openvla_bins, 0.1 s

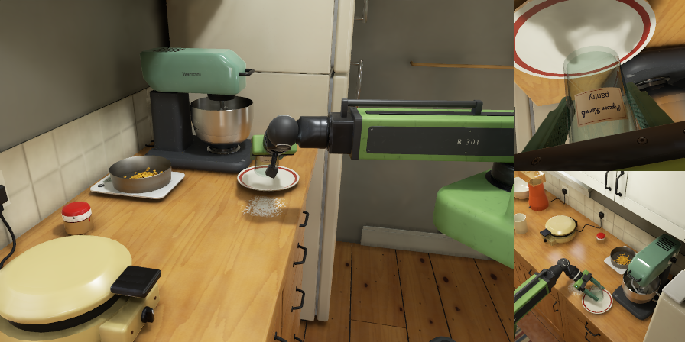R 28 -46 1170, -13 16 98, -99 3 -13, 69. Camera 1417, -1 -92 -39

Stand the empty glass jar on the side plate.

128 128 128 128 128 128 137
